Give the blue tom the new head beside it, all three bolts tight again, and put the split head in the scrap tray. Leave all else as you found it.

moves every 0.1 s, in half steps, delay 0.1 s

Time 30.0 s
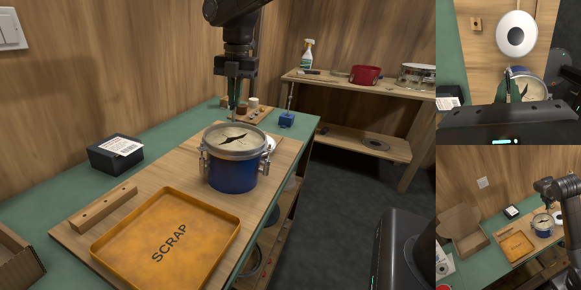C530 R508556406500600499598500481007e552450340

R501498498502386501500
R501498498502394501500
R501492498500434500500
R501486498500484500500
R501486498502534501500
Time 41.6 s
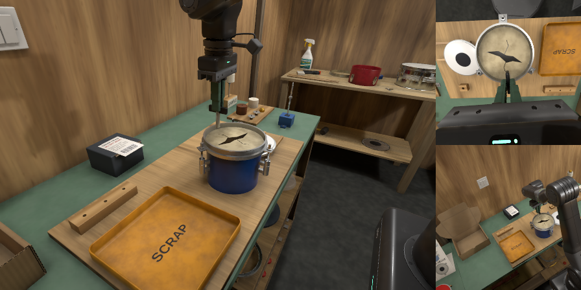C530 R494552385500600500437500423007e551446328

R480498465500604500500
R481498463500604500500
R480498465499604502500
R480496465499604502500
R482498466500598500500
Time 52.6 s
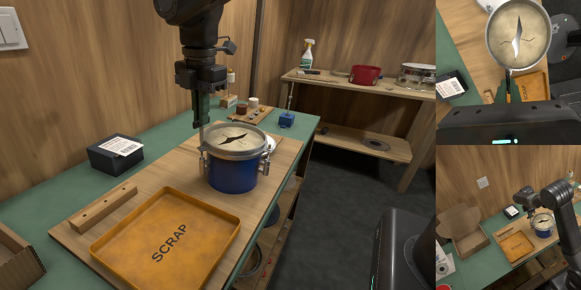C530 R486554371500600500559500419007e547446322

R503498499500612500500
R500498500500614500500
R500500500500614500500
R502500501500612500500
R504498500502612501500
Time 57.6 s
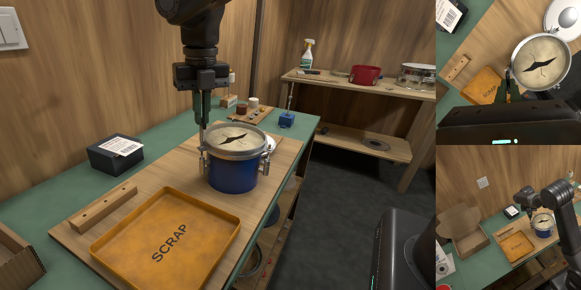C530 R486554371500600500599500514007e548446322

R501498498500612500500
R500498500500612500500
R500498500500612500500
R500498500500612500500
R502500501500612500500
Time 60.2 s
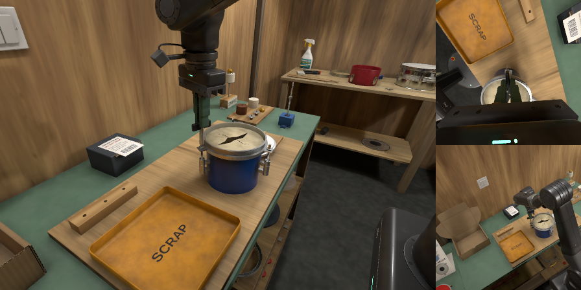C530 R486556371500600500438500578007e547446323

R502498501502402501500
R502498501500386500500
R500498500500384500500
R501498498501384498500
R501498498501386498500
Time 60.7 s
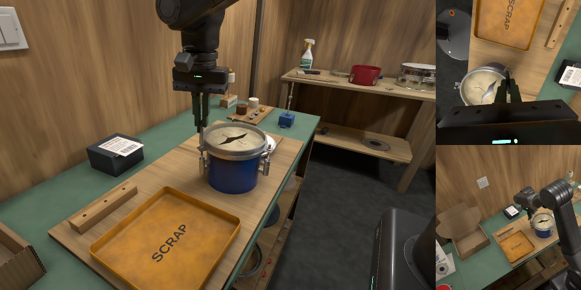C530 R486556371499600500400499497007e547446323

R503498499500386500500
R503498499500384500500
R503498499501384498500
R503500499501384498500
R503500499501384498500
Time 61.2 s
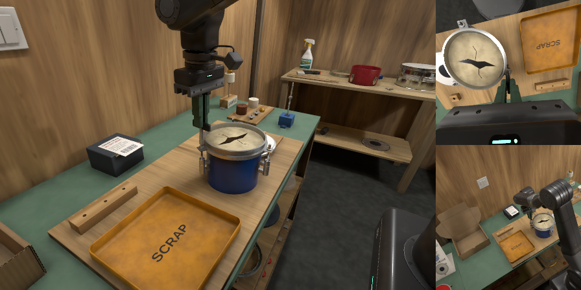C530 R486556371500600500458500409007e547446323

R503498499501384498500
R503498499501384498500
R503498499500384500500
R504498500500384500500
R504498500500384500500
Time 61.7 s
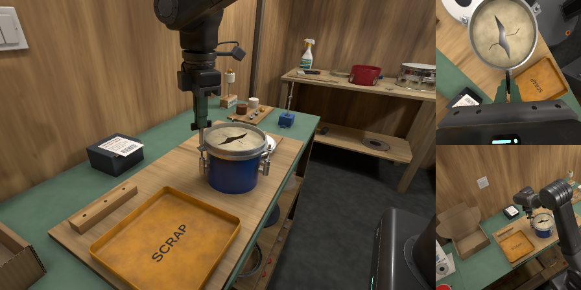C530 R486556371500600500563500422007e547446323

R504498500502384501500
R504498500503384499500
R504498500503384499500
R504498500500384500500
R504498502500386500500
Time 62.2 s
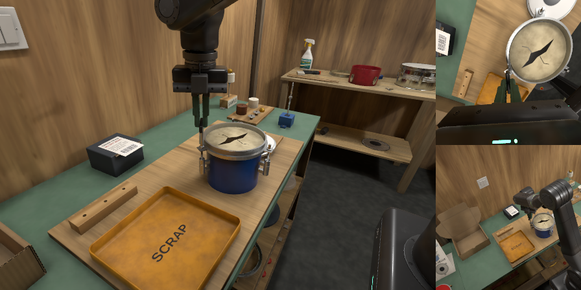C530 R486556371500600500599500512007e547446322

R504498502501394498500
R503492499503434499500
R503486499502484501500
R503488499500534500500
R500494500500574500500
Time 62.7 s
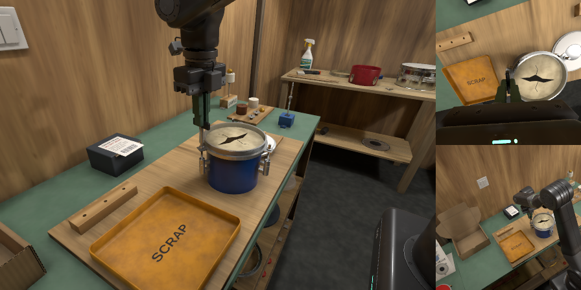C530 R486554371500600500567500574007e548445322

R500496500500598500500
R501496498500608500500
R501498498500610500500
R501498498500612500500
R500498500500612500500
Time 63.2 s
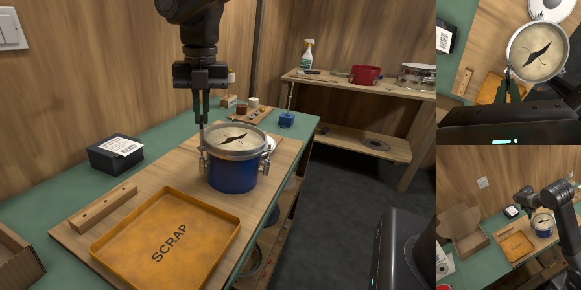C530 R486554371500600500598500483007e548446322

R500498500502612501500
R502500501502612501500
R503500499500612500500
R503498499499614502500
R502498501499614502500
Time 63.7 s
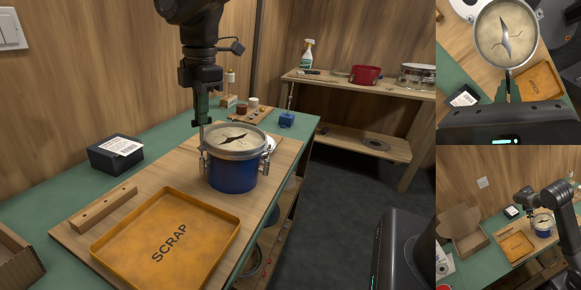C530 R486554371500600500531500405007e548445322

R502498501500612500500
R502498501500612500500
R503498499500612500500
R503498499500612500500
R503498499499614502500
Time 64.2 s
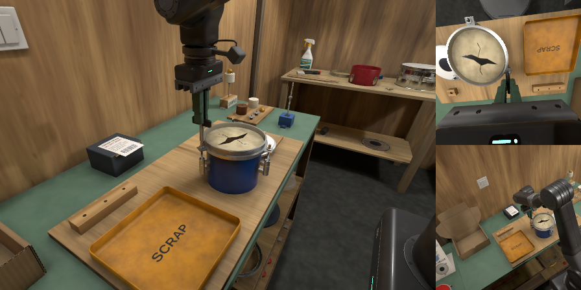C530 R486554371500600500430500428007e548446322

R503500499499614502500
R503498499500612500500
R502498501500612500500
R503498499500612500500
R503500499500610500500
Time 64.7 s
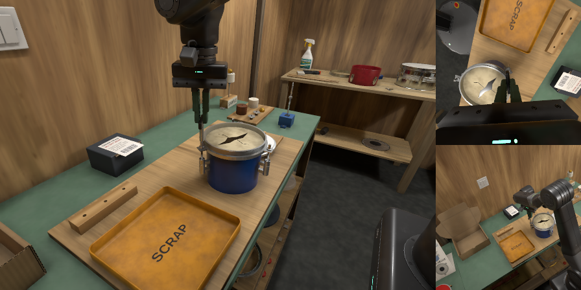C530 R486554371500600500402500518007e548446322

R503500499500588500500
R503504499499562502500
R503508499501532503500
R503510499502510501500
hold
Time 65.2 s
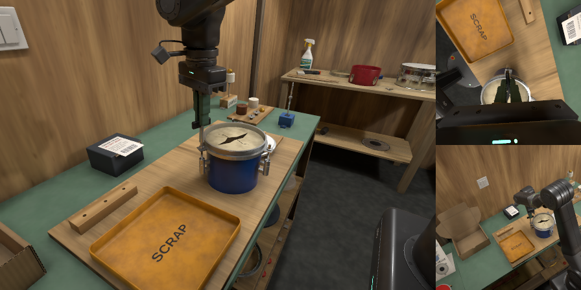C530 R487555371499600500438499578007e547446323

hold
hold
R501500498500450500500
R500500500498402499500
R502498501499386497500
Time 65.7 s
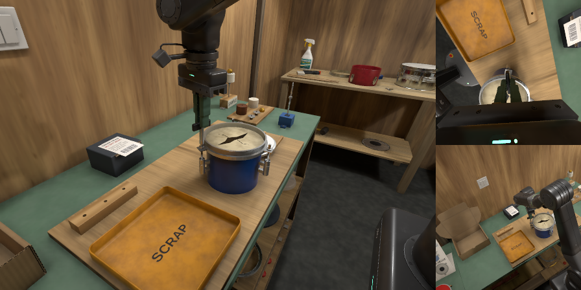C530 R486556371500600500420499559007e547446323

R503498499500386500500
R503498499500384500500
R503498499500384500500
R501498498500384500500
R501498498501384498500
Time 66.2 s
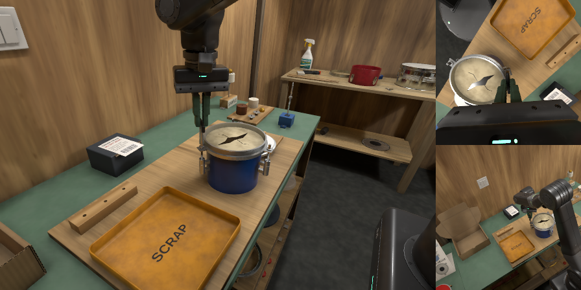C530 R486556371499600500411499455007e547446323

R501498498501384498500
R503498499500384500500
R503498499500384500500
R503498497500384500500
R503498497501384498500
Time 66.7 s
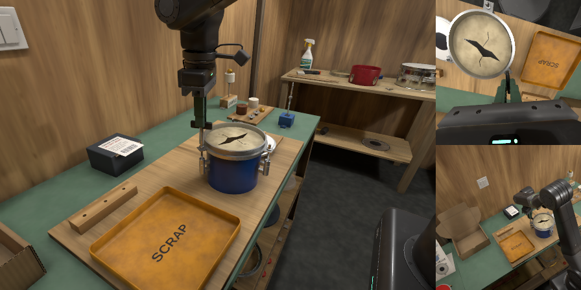C530 R486556371499600500502500400007e547446323

R503498497501386498500
R503498499500386500500
R504498500500384500500
R504498500500384500500
R504498500500384500500
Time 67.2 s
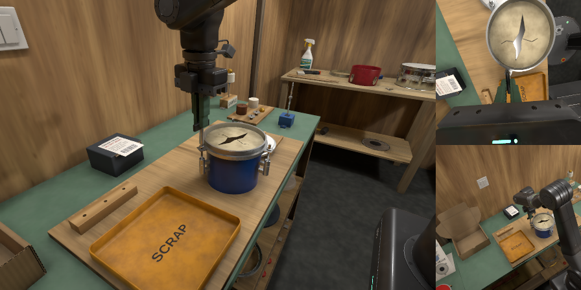C530 R486556371500600499590500457007e547446323

R504498500502384501500
R504498500502384501500
R504498500503384499500
R502498501501392498500
R502492501500434500500
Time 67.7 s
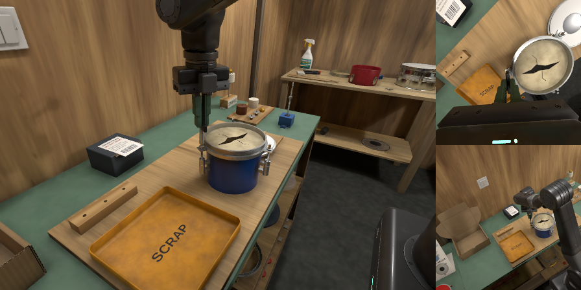C530 R486556371500600500585500553007e547446322

R502486501500484500500
R503486499502536501500
R501492498500574500500
R501496498500592500500
R500498500500600500500
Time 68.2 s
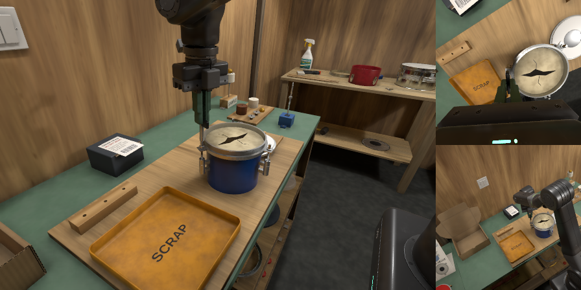C530 R486553371500600500589500545007e548445322

R501498498500602500500
R501498498500602500500
R501500498500602500500
R502500501500602500500
R502498501500602500500
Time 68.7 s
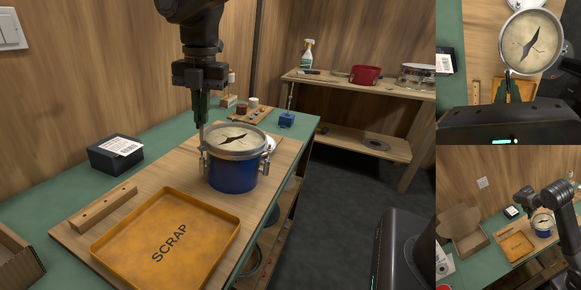C530 R486554371500600500587500451007e548446322

R500498500500604500500
R501498498500604500500
R503498499500602500500
R502498501500602500500
R502498501500602500500
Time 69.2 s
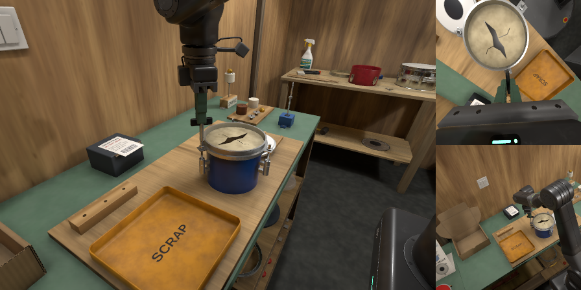C530 R486553371500600500517500401007e548445322

R502500501500602500500
R503500499500600500500
R503500499500582500500
R503502499500560500500
R503508499500532500500
